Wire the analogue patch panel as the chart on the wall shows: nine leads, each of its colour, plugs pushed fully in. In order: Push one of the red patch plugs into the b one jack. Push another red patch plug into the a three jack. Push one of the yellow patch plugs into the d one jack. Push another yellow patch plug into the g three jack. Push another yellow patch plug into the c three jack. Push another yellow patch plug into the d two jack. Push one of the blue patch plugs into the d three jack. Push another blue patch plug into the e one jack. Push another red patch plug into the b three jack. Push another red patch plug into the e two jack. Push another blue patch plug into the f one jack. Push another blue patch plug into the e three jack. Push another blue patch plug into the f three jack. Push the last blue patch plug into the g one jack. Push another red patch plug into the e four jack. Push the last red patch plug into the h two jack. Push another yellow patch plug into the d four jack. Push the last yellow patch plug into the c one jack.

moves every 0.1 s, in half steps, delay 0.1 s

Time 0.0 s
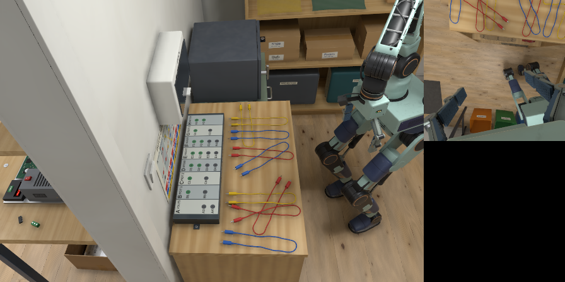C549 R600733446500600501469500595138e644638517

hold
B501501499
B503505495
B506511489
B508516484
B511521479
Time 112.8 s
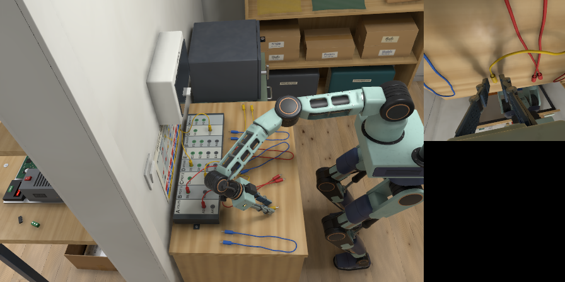C549 R525806424562578510485499599028e546729473

hold
hold
R500500500500498500472
hold
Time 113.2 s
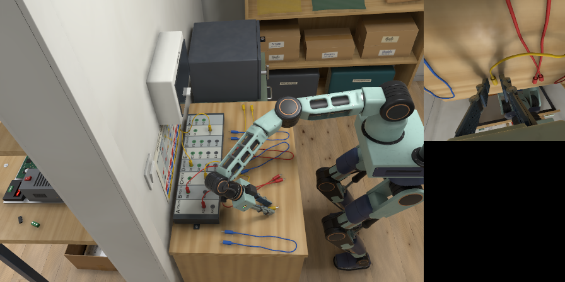C549 R525806424562578510484499599028e546729473

hold
hold
hold
hold
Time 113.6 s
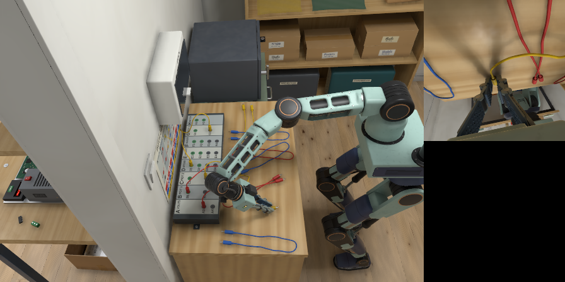C549 R525806424562578511484499599013e546729473

hold
hold
R498474499
R496448502499500502500
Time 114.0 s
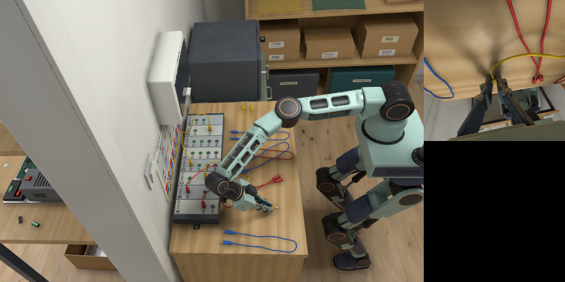C549 R525805424562578511484499599012e546728473

R485424509496500514500
R473410516492500523500
R460404524491500528500
R450404532490498529500
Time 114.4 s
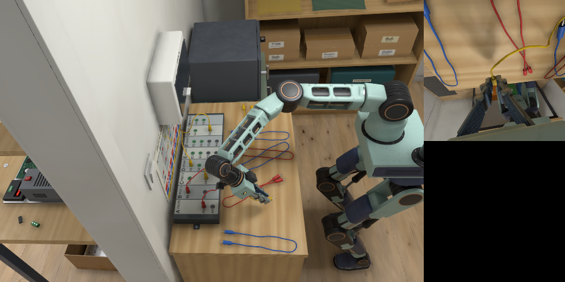C549 R520786427549587507483501599012e547713483

R443404537489498531500
R440408540489498531500
R437412542490498534500
R432418546491498535500
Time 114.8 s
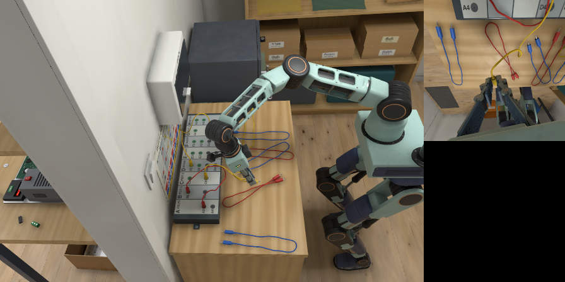C549 R507766436526596501481504598012e553697495

R429424549490498537500
R426432554488498540500
R423446560488498544500
R419460566487498549500
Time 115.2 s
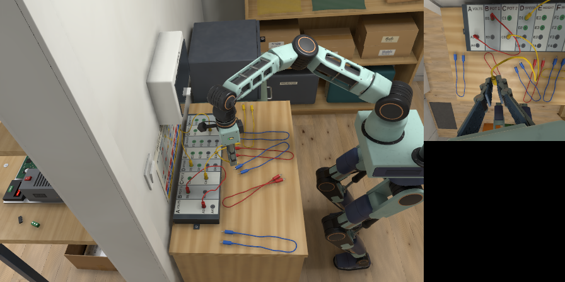C549 R488751450492599492477506597012e561688508

R418486571488498552500
R420512572488498554500
R425538571488498554500e553528599
R436560566488498554500e549546594
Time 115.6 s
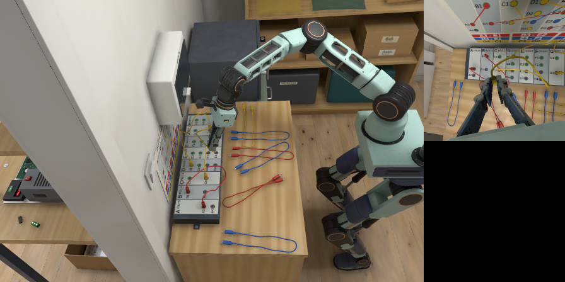C549 R472754465455588484474504596013e572689527

R447578559490498551500e545554582
R457588551491498547500e536564569
R470590538491498539500e524574554
R482590527493500533500e520596549
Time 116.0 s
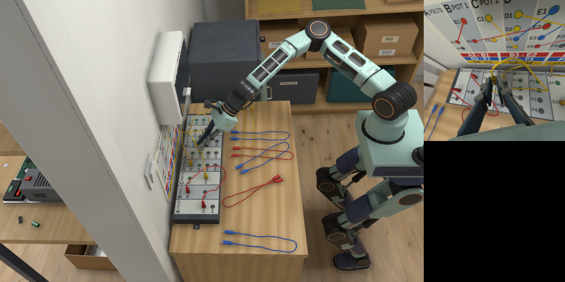C549 R464770475432570479472501596013e579702542

R494584513496500521500
R499572504498500511500
R502558501
R500542500e498540503
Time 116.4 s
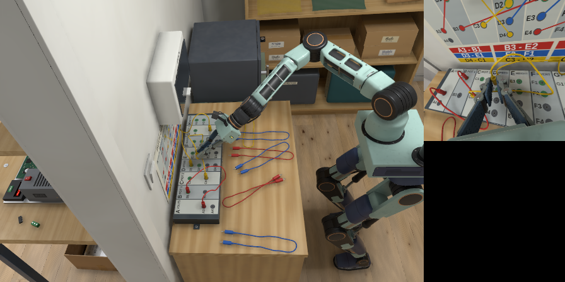C549 R463785476425562478471500596013e581718546

R500524500
hold
hold
hold
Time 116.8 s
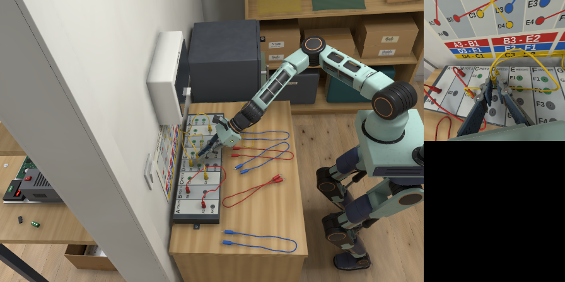C549 R463788476425562478471500596013e580721547

R501504498
R499506497
R499508497500498500500
hold
R500502500
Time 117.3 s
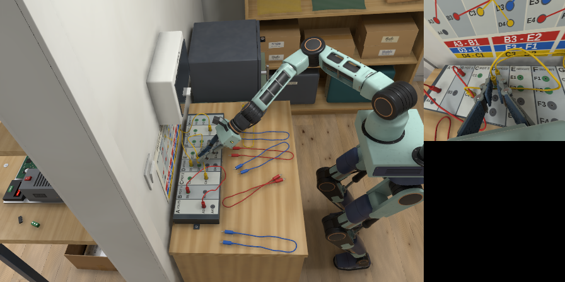C549 R463790476425562477471500596013e580722546

hold
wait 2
R502504501502500501500
R501508503504498501500
R502514501
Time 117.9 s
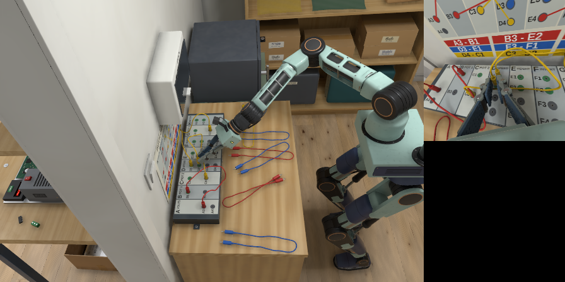C549 R464790476425562477470499596013e580722546

R502516501
R502520501
R503524502
R503530502e499524502
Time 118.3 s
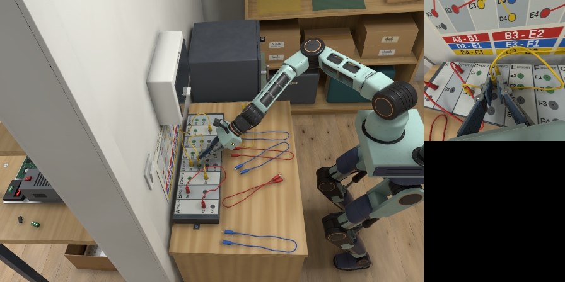C549 R464793476424561477470498595013e580724547

R505530503
R502530504
hold
R501520503
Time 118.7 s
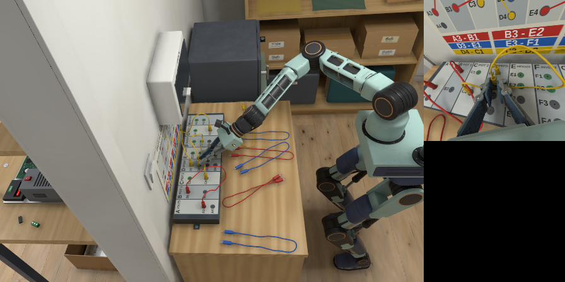C549 R464793476423560477469498595013e581727547

R499512502
R499510502
hold
hold
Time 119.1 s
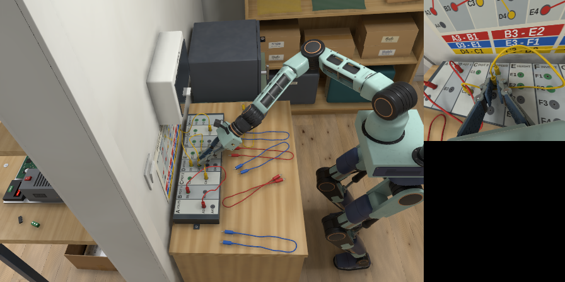C549 R464793476425562477469498595013e580725547

R499512502
R499516502
R499522502
R501528503
R502528504
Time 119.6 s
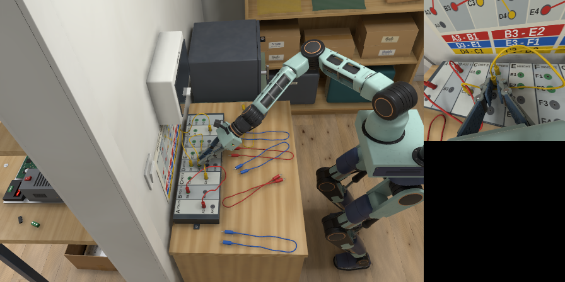C549 R464794476424561477469498595013e580726547

hold
R505518503
R507518504
hold
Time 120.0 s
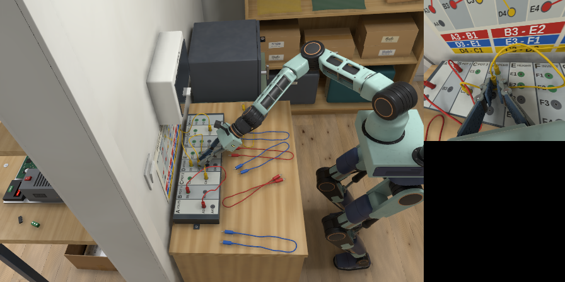C549 R464795476424561477469498595013e580727547

R508518505
R507518504e498500499
R504518505e497500498
R501508503e494492498
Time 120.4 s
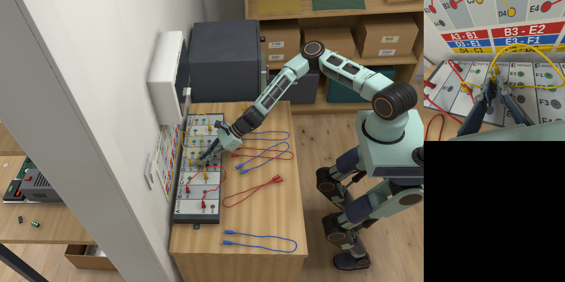C549 R464795476424561477469498595013e581727547

R499500502
hold
hold
R501500503500502500515
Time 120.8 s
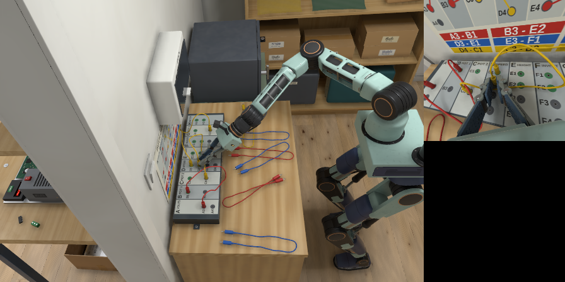C549 R464795476425562477470498595013e580725546

R502496504
R508474503
R515448503e517460511
R523422505e526442515
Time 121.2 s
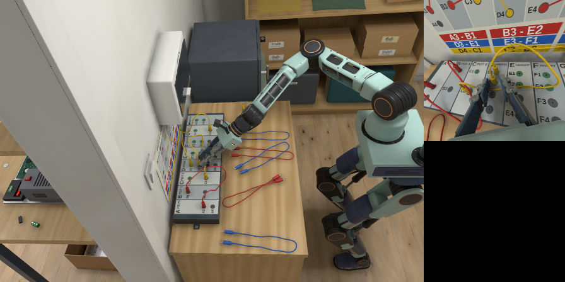C549 R465791477425562478471498596028e582721548

R528406504502496501500e529420510
R531410489514490504500e523410498
R532428469528482509500e508418484
R526464450540476512500e487440472
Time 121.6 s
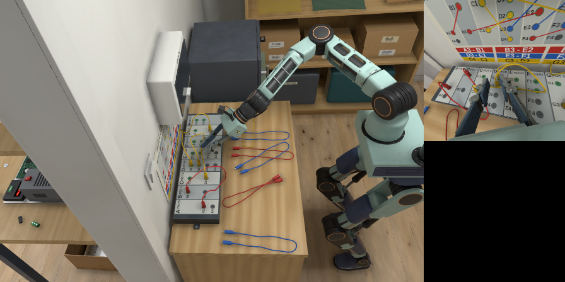C549 R471772476425562479466491594028e586704547

R518494440549470513500e467458459
R515514433552468512500e455468449
R515520429552468512500e451472444
R515522426550470511500e446474433
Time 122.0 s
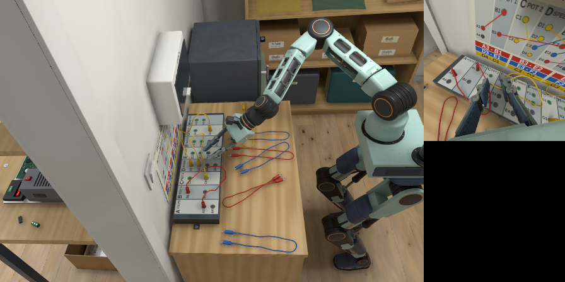C549 R475771463423562484449456574028e577696537

R516524424551470510500e445472423
R517524423554468509500e446472415
R517524423552470508500e449474409
R517524423552470508500e454476403
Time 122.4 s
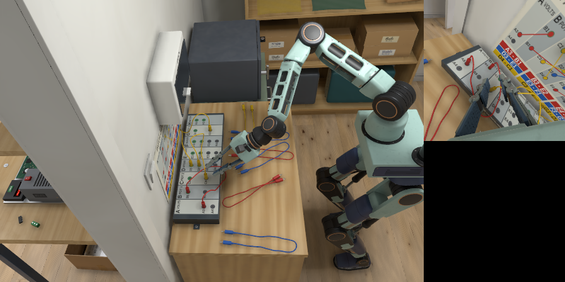C549 R479777446421561490440429538028e566690520

R517522423553470506500e459480399
R517524423553470503500e467470383
R517526423553470503500e480452358
R519524424553470503500e496448345
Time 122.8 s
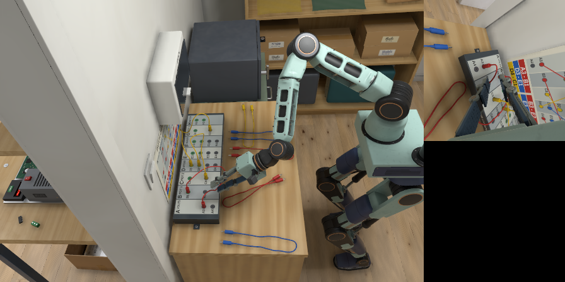C549 R482783428420560496441421487028e558684494

R518520426553470503500e509458343
R517520427554470502500e520468346
R517520430552472501500e528480356
R513516444542478499500e531488384
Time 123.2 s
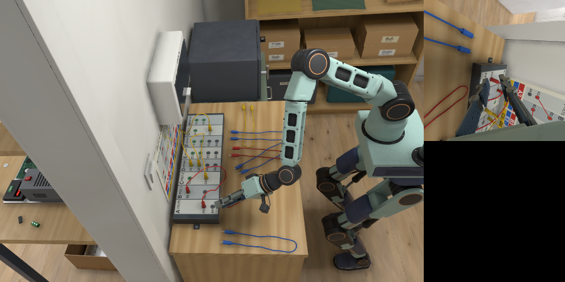C549 R485787412419559502450433445028e562677461

R510514459530484498500e541488398
R508512469525486498500e558484385
R511512469525486498500e579486368
R509508472524488499500e588498369
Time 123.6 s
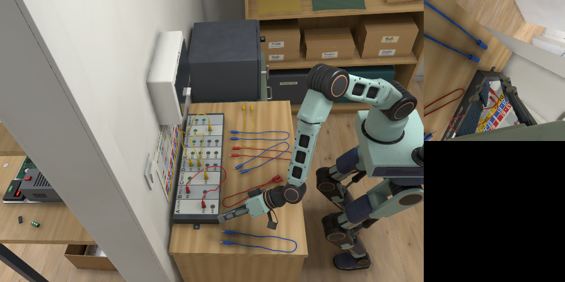C549 R487790405420559505457448427028e574674436

R508508477522490500500e592514378
R505508482520492499500e593526387
R506510483518492498500e600544386
R505512484520492499500e612570384
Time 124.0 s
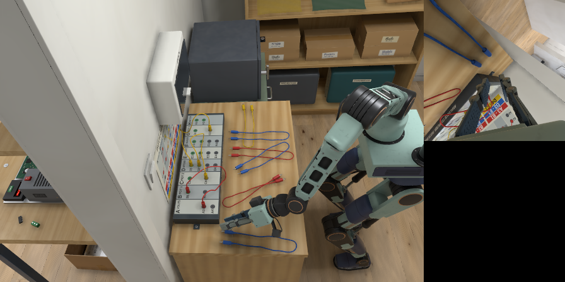C549 R488791401419559508462458418028e594679411

R505512484520490499500e628606381
R501510484519490500500e639644390
R503502481518490502500e624664416
R503498478519488503500e588632453
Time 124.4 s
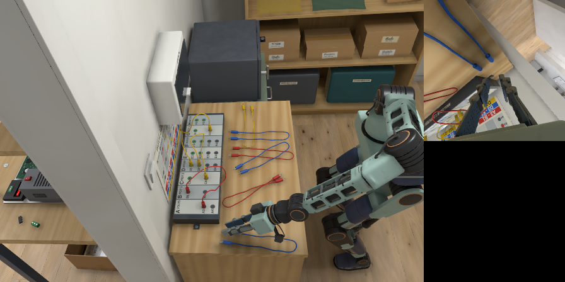C549 R489793396420559509469472409028e620707389

R503500488521492501500e549584480
R502508489520492499500e528562490
R503514488524488499500e519558493
R502518489530484498500e519554496
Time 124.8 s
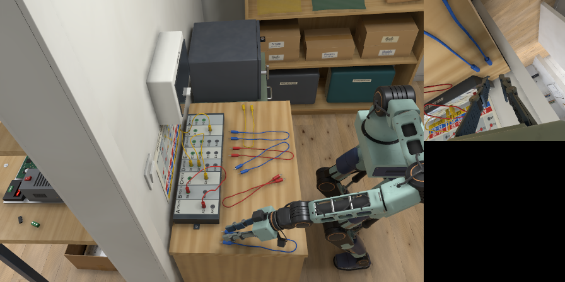C549 R490794393419557512476487404028e628722386

R501524491523486498500
R499528497513494499500
R499522502504498501500
hold
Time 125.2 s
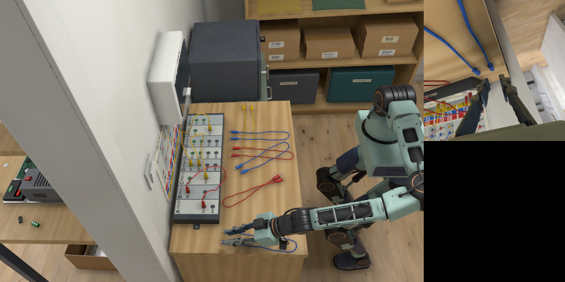C549 R490799391419557514482499402028e629729385

R500500500500500500500
R500500500
hold
R500512500
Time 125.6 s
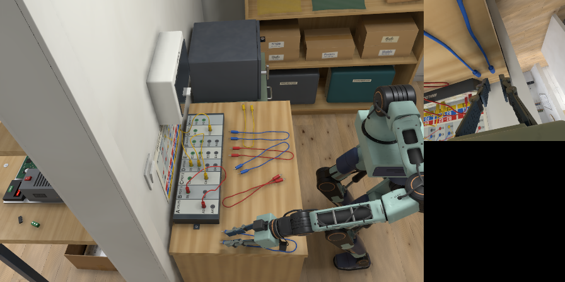C549 R490800391419557514482499402028e629729385

R501526498
R501530498
R500524500
R500516500
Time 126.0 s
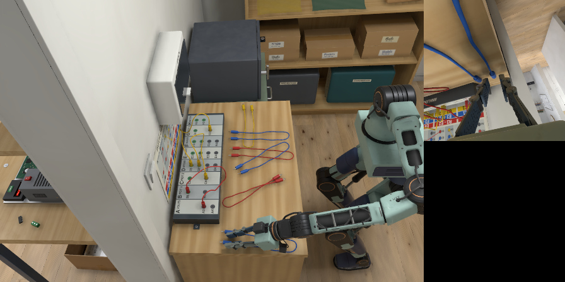C549 R490804391419557514482499402028e629733386

R500510500501500498500
hold
hold
R500498500500500500472
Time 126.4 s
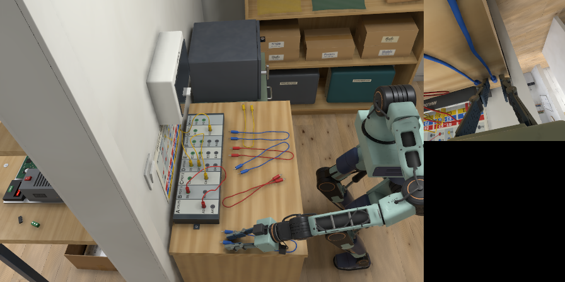C549 R490806391419557514482500402028e628734386

hold
hold
hold
hold
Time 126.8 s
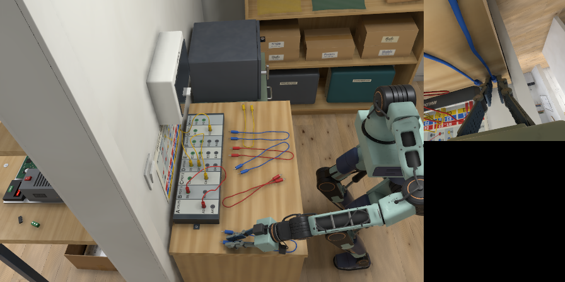C549 R490806391419557514482500402013e628734386

hold
hold
hold
R507478500e511488498
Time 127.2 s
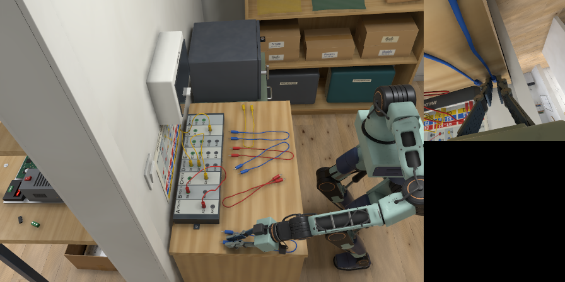C549 R490806391419557514482500402012e628734386

R519456500497502501500e524466496
R542446508481510500500
R563446520465520499500
R579448533458526499500e532360516
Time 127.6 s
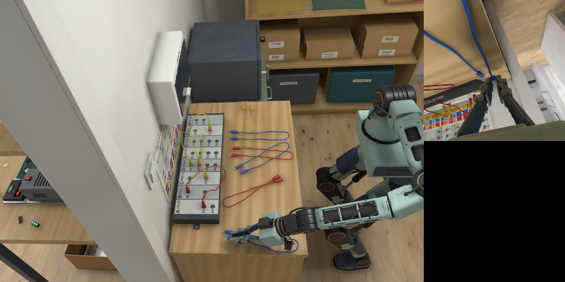C549 R498796393420559512476486404012e634717386

R586450540456528498500e519336536
R586454547454530497500e498326558
R583458552454532497500e482334579
R578458556454532497500e478352593
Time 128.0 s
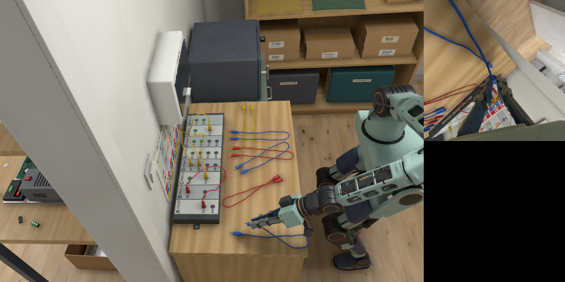C549 R519784403423563507454453425012e634679398

R575456561454534494500
R567454565452534493500
R556456568451536494500
R541460572451538494500
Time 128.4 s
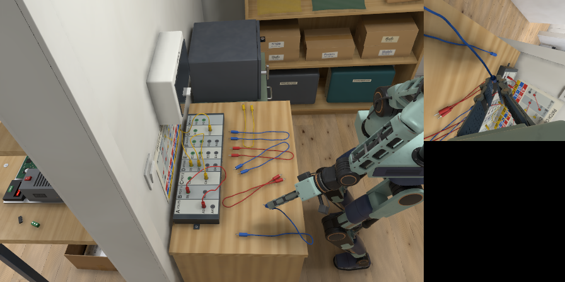C549 R534774417426568502438433459012e630654422

R527462572451538492500
R511464574452540490500
R497468574453540491500
R478472574454540489500
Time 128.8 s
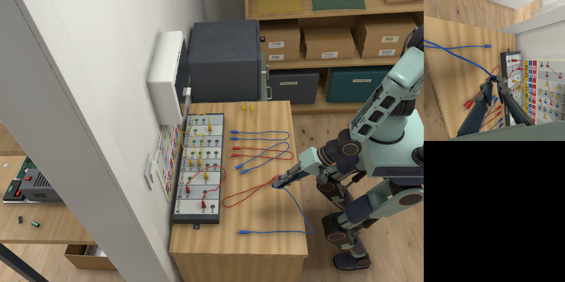C549 R536767432431572498428431504012e626641448

R465474572456540490500
R456480564461536491500
R452486555467530493500
R453490550471528493500
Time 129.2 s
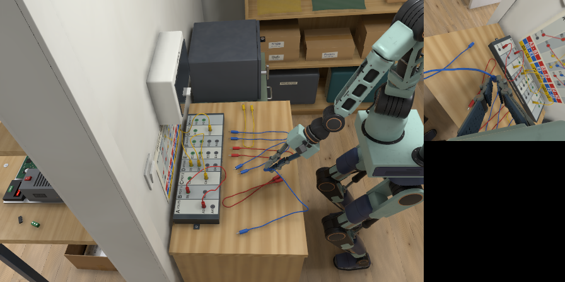C549 R526763446435576494429443541012e622638462

R455492543476524494500
R459494533482518495500
R461496530484516495500
R463496528483516496500
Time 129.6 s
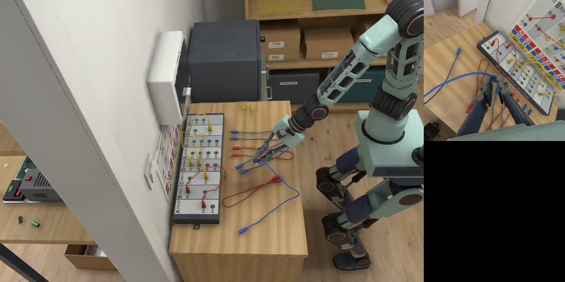C549 R519762452437577492433451557012e617639466

R461496530483518496500
R457498529484518495500
R455498528483516494500
R454498530482516495500
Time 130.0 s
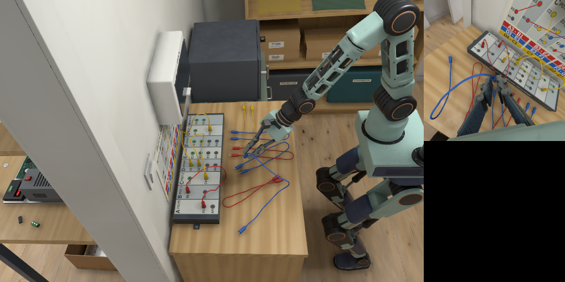C549 R508761460439579490441463571012e610640473

R444498535480520494500
R424500543475526491500
R407502547471532490500
R403502546469532489500
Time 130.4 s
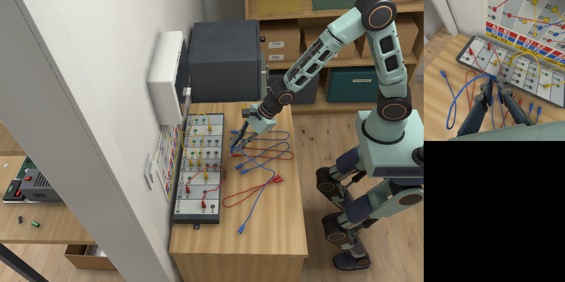C549 R494761467442581488453479586012e598645486

R412506540472530491500
R423508533477528492500
R437514523483522494500
R454520513491512496500
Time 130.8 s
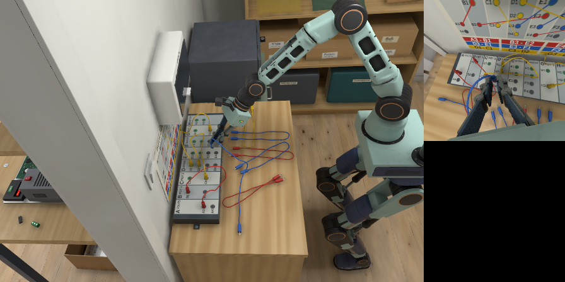C549 R476764475446582484471499596012e586654494

R468520508
R484510502
hold
hold
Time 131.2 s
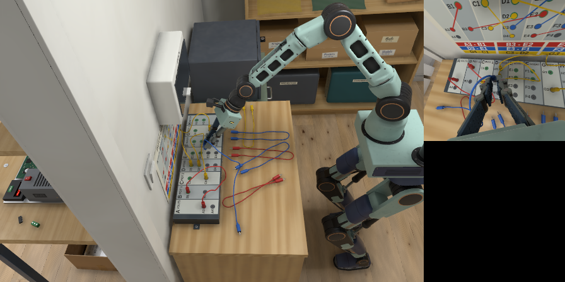C549 R473766476445582484472500596012e582657494

hold
hold
hold
R500504500498504499500
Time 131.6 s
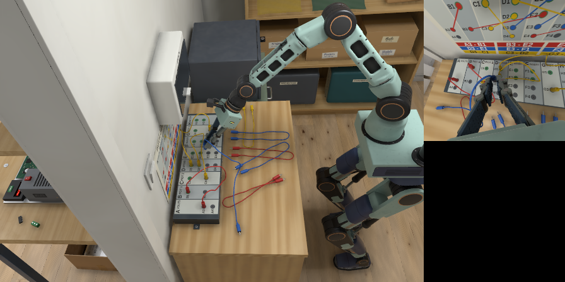C549 R473766476445582484472500596012e582657494

R501510498495506497500
R501530498
R500548500498502499500
R500562500
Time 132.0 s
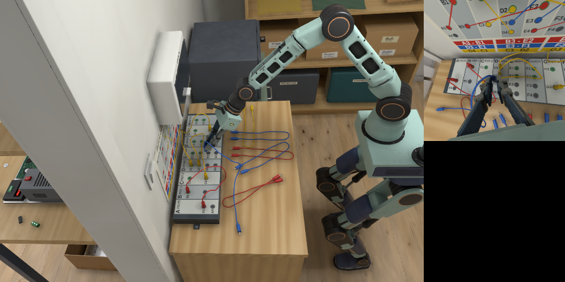C549 R473774476446583484475502597013e579659495

R500564500
R500566500
R500562500
R500546500
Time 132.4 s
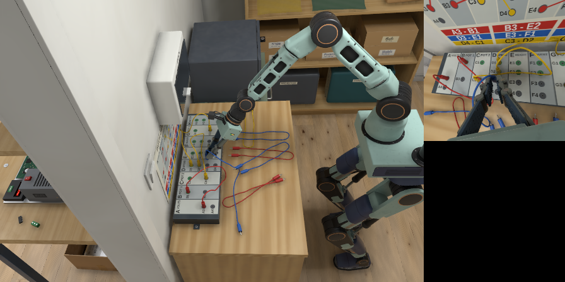C549 R473786475446583484475503597013e572666497

R499526502
R495510504
R492502505
hold
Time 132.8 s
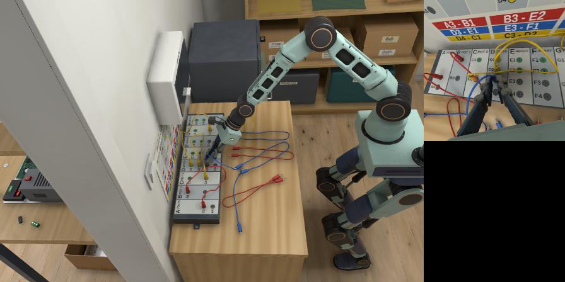C549 R472789476446583484475502597012e570669497

hold
hold
R500504500501500503500
R500510500
R502514501
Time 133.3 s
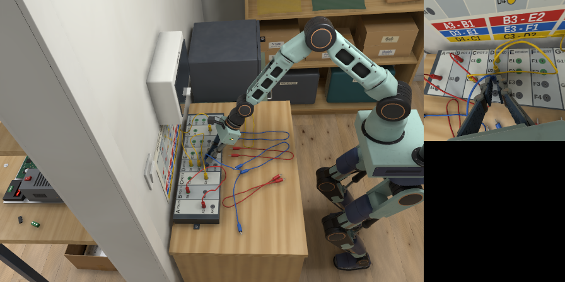C549 R472790476445582484475502597013e570669497

R502516501
R502520501
R502526501
R503528502
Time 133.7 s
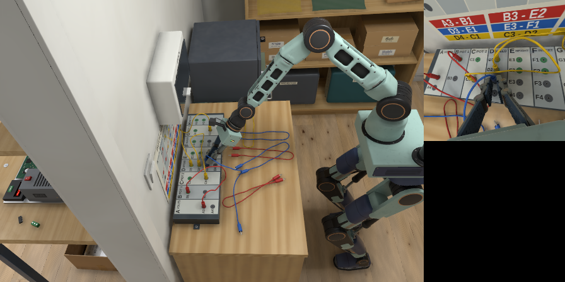C549 R472793476444581484475502597012e568671498

R505528503501500496500
R505528503
hold
R503512502
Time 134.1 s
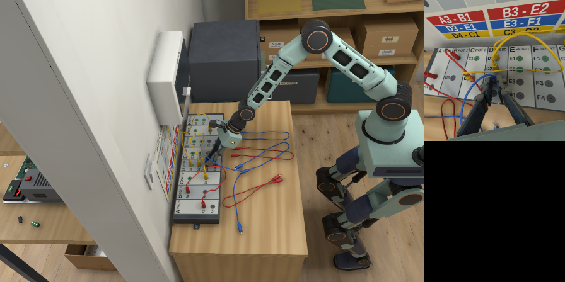C549 R472794476444581484475502597012e568672499

R502502501501500496500
hold
hold
R502502501500502500516
